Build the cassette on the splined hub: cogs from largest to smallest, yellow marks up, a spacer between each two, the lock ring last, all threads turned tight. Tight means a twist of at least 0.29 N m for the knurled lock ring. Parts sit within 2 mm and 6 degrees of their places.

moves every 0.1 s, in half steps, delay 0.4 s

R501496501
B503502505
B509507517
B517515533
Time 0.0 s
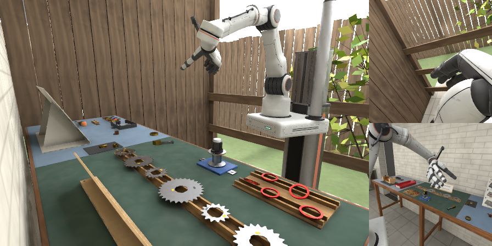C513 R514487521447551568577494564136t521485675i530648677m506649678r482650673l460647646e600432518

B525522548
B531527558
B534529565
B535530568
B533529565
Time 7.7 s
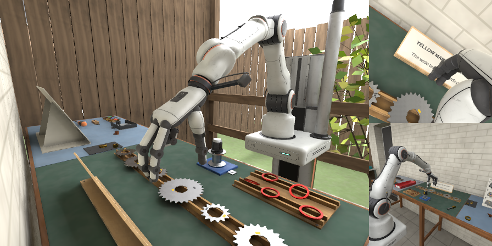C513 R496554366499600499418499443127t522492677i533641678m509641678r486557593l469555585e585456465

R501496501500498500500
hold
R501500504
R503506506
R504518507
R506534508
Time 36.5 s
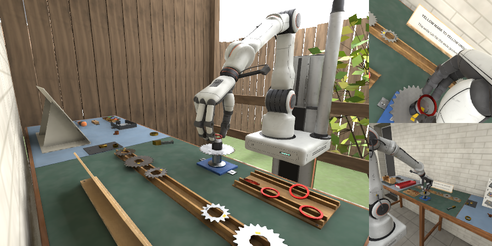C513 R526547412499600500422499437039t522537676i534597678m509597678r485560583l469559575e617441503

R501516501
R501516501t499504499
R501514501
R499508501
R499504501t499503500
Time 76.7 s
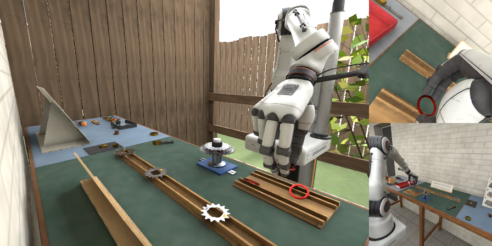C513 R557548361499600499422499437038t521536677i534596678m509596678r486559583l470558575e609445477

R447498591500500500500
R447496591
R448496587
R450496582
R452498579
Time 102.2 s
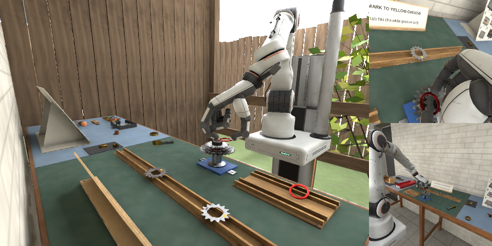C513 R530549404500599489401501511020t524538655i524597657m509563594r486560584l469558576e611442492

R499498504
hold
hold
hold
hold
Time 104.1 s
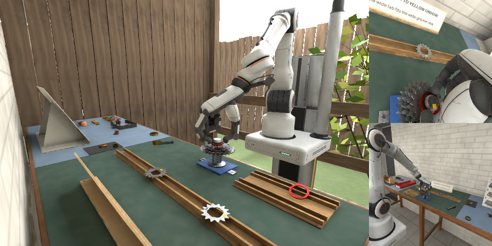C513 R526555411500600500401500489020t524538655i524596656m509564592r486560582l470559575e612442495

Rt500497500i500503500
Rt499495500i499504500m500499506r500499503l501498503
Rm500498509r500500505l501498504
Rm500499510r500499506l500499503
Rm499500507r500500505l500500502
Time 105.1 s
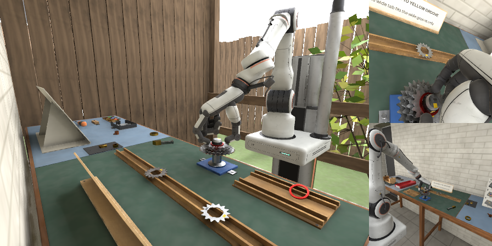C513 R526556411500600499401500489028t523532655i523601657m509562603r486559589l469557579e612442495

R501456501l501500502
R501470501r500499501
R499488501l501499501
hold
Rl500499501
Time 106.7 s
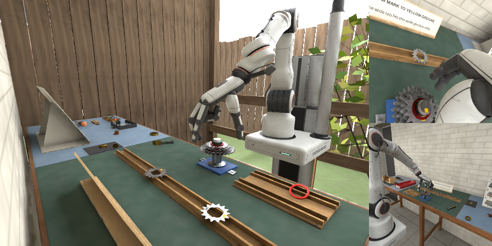C513 R526547411500600499401500489131t523488676i531646678m509635678r486557594l469556584e614441498

R497490500499496499500t500510501i500489501m500491500
R487484499500494500500t500513501i500486500m500488500
R467482490501486501500t500513500i500488500m500487500
R450486482500476500500t500512500i500488500m500488500
R432490475499470501500t500513500i500487500m500488500
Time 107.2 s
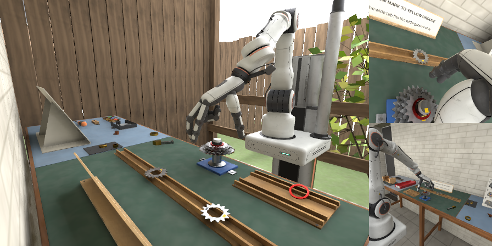C513 R526547411500600499401500488136t522487676i534644678m509647678r486557594l469556584e614441498

R419494471497466503500t500513500i500488500m500488500
R415498469497466503500t500510500i500495500m500489500
R415504469497466503500t500504500i500496500m500495500
R415518469497466503500t500499500i500499500m501500500
R418532472496468504500t500506500i500495500m500497500r500500499l501500499
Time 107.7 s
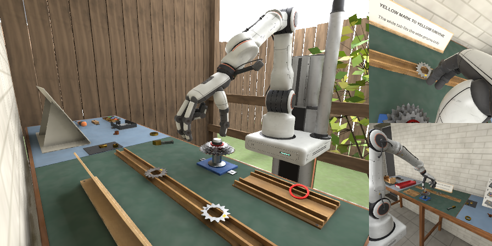C513 R513544406500600500405500468095t522508677i534623678m509626678r486557594l469556584e610442494

R419546474496468504500t500501500i500499500m500499500r499500500l501500500
R426552475496470504500t500509500i500495500m500495500r500500498l501500498
R439554479496474504500t500499500i500501500m500499500r500500501l500500501
R453548485496478504500r500500501
R472532492497486503500m500501500
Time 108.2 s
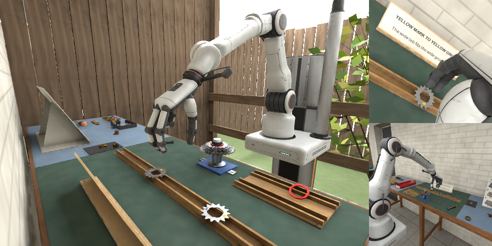C513 R491550397500600500420500439079t522517677i534616678m509618678r486557593l470556584e592447483

R489514497496494501500
R499502499t500499500
R501498501499500501500
hold
hold
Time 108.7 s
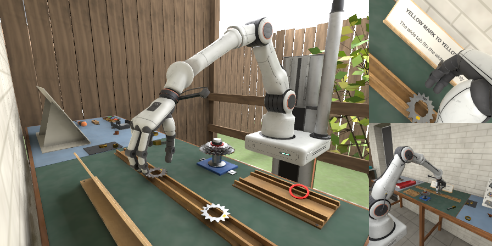C513 R477563393498600499435498424078t522517677i534616678m509616678r486557594l470556585e575457475

hold
hold
R503496500
hold
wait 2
R501498501t500502500i500499500m500499500
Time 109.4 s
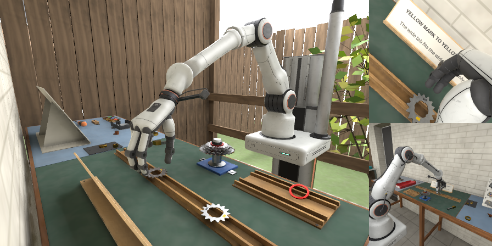C513 R477563393498600498435497424079t522517677i534616678m509616678r486557594l470556585e575457475

R501502501t500506500i500497500m500497500r500500497l501500498
R501510501t500502500i500499500m500499500r500500499l501500500
R501516501t500505500i500497500m500497500r500500498l500500498
R500518503t500498500i500499500m500499500r500500501l500500501
R500516503r500500501
R503510503i500501500m500501500
R503504503t500499500
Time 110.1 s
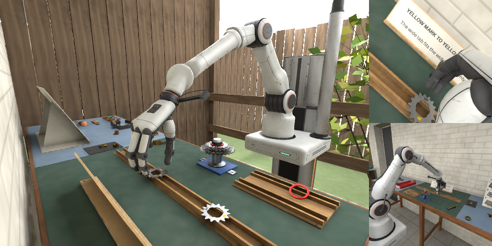C513 R477565392498600498435497424073t522520677i534614678m509615678r486557592l470556584e575457475

hold
hold
Rt500503500i500497500m500497500
Rt500505500i500495500m500495500
Rt500505500i500495500m500495500
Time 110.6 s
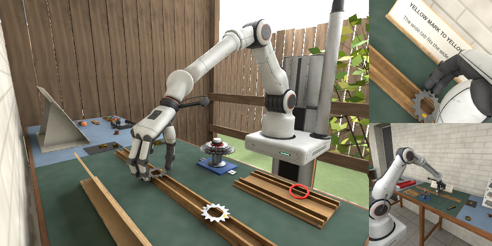C513 R477569393498600498435497424074t521519677i534614678m509614678r486557594l470556584e574458474

Rt500504500i500495500m500495500
Rt500504500i500495500m500495500
Rt500503500i500499500m500499500
Rt500506499i500499500m500499499r500500496l501500496
Rt500507499
Rt500507499i500497499m500496499r500500496l501501496
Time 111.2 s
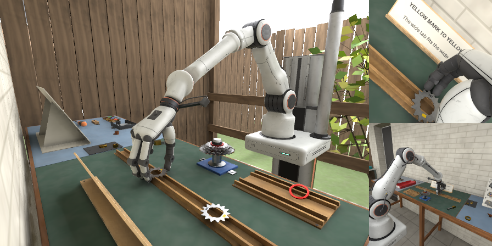C513 R477569393498600498435497424065t522523677i534609678m509609678r486557594l470556584e574458474

R501492501i500496499r500500496l501501496
R503482500r500500496
R507464501500502500500r500501496l500501497
R516446507i499497500r500501496l500501497
R537432517500504500500
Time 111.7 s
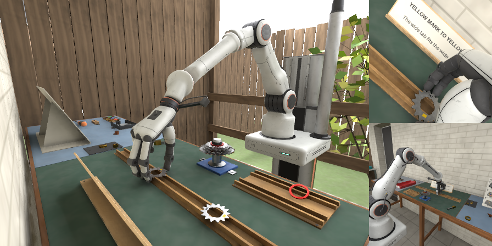C513 R477569393498600498435497424063t521524677i534608678m509609678r486557589l470556580e574458474

R558428524500506500500r499501498l500501498
R575432529501508499500
R585440533501508499500r499502499
R594452536501508499500
R598464538501508499500
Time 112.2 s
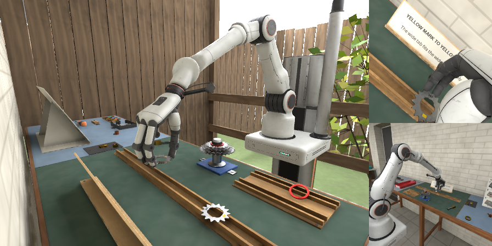C513 R483557395498600497433496426063t521524676i533608678m509608678r486558583l470558575e580453477

R599480539503508497500
R596494539503508497500
R588504533503508497500
R574508528503508497500
R547510518
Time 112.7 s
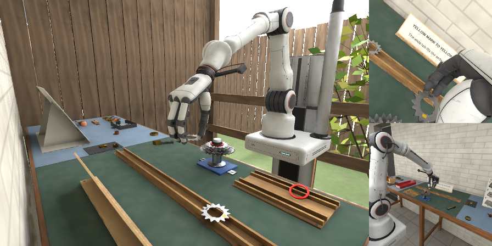C513 R507544404496600497427495432063t521524676i533608678m509608678r485559582l469559574e603443491

R526512511501502496500
R510508504
R503502503501500499500
hold
R500498500
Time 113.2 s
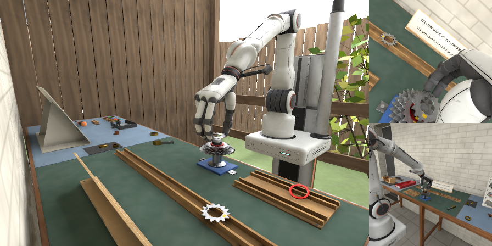C513 R526546411497600498423496437063t521524676i533608678m509608678r485559582l469559574e618441504

hold
hold
Rt501507500r500501499
hold
hold
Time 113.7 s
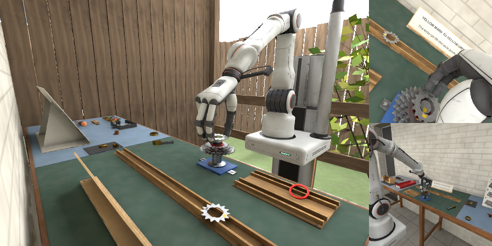C513 R527547411498600498422497437063t521524676i533608678m509608678r485559582l469559574e618441504

hold
hold
R497498503
hold
hold
R501496501
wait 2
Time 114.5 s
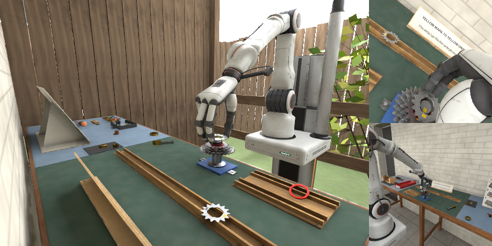C513 R526547411498600498422497437063t522524677i533608678m509608678r486560582l469559574e618441503

R500500500
R500502500
R499506501500502500500
R500510503
R501512501
R501510501
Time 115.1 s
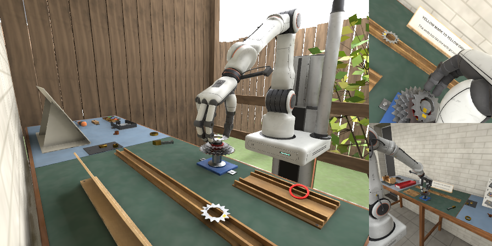C513 R526547411498600498422497437063t522524677i533608678m509608678r486560582l469559574e618441503

R499506501
R499502501t501505499i500498500m500498500
Rt500502500i500499500m500499500
Rt500499500i500501500m500501500
Rt500499500i500501500m500501500
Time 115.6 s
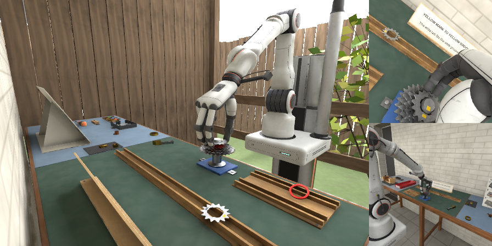C513 R526551411498600499422497438063t522524677i533608678m509608678r486560582l469559574e617441502

Rt500498500i500502500m500502500
Rt500498500i500503500m500503500
Rt500495500i500505500m500504500r500499502l500499502
Rt500496500r500500504l500500504
Rt500498500r500499505l500500505
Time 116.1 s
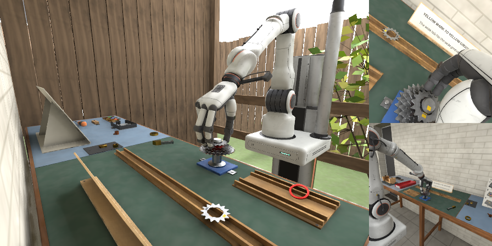C513 R526551411498600499422497438066t522522677i534609678m509610678r486560582l469559574e616441502

Rr500500505l500500504
Rr500500505l501497505
R500492503r500500503l501498505
R500484503r500500503l501498504
R500476500r500499502
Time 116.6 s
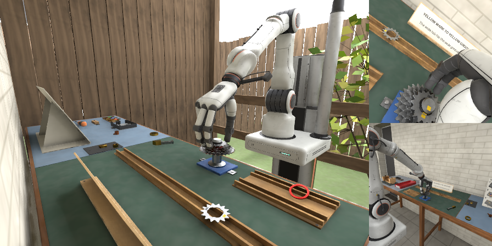C513 R526551411498600498422497438075t522518677i534614678m509614678r486559587l469558579e616441502

R500474500r500499502
R501482501
Rr500499502
hold
hold
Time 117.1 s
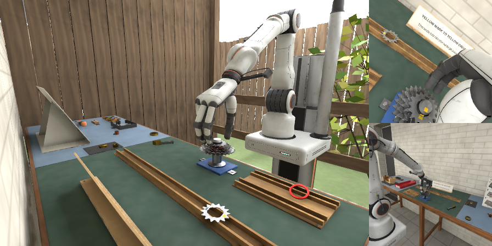C513 R526548411498600498422497438075t522518677i534614678m509614678r486558592l469555585e617441503

Ri500502501m500499499
Rt499492501i497510502m499484493
Rt499480501i493517501m498463473
Rt500472499i492526499m499454447
Rt501478498i492523496m501469441
Rt501486497i494514496m502487460
hold
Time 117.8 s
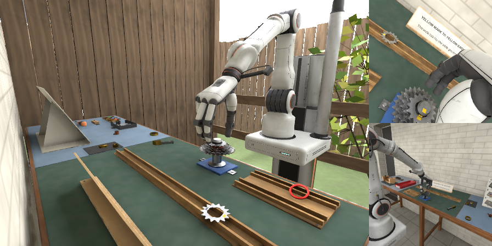C513 R526547411498600498422497438078t521513678i532621680m508603673r486557594l470555585e618441503

Rm500499494
Ri500506498
hold
hold
R500494500500498500500
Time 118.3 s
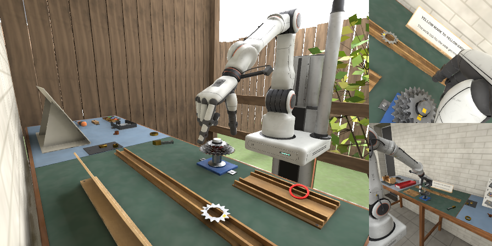C513 R526547411498600498422497438096t522485675i522643678m509562608r486557594l470555585e618441503

R501490499499496499500t500505501i500499500
R507486493499490499500t500513502i500493501
R514486486497480497500t500517501i500489500
R520488480496474496500t500514501i500493499
R522494477494472494500t500511500i500496498
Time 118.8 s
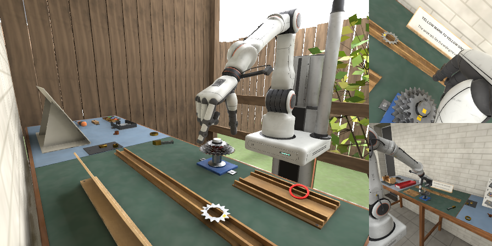C513 R526546411498600498422497437097t521485675i522645677m509562605r486557594l470555585e618441503

R527496473494470494500t500512500i500494499
R530498467494468492500t500511500i500489500
R532496462494464489500t500510500i500488500
R538496456493460487500t500509498i500488500
R539496452491456486500t500509493i500489493
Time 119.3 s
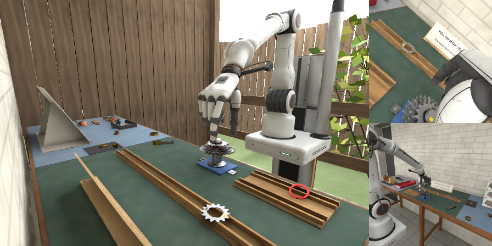C513 R532544406502600496437498422069t522506677i522631678m509562605r486557594l470555585e617441503

R542498449493454484500t500510486i500488487
R542498449496454482500t500507486i501488480
R544498450497454483500t500503492i500496491
R542504449497454483500t501504491i501497492
R542512449500456483500t502504495
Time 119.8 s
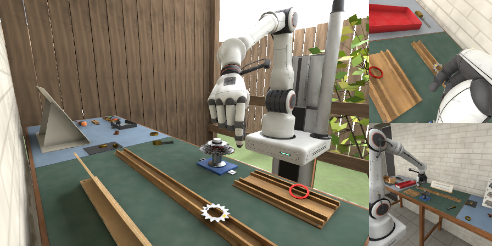C513 R542544394513599495471499404041t522523672i522610674m509562605r486557594l470555585e610442496

R544526447503456483500t501503495
R545538449503454483500
R544546450503456483500
R545550449504456484500
R539552455504458490500
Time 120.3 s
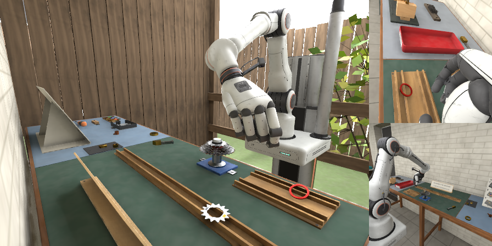C513 R554546379528596504514500401028t523532656i523601656m509562605r486557594l470555585e596447481

R535552462503462491500
R525542474503472494500
R515534484501482496500
R506520494500492497500
R503510500
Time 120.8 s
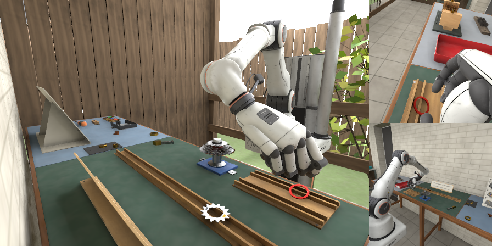C513 R567561366533591523556500417028t523532655i523601656m509562605r486557594l470555585e580466453

hold
hold
hold
hold
R501500504
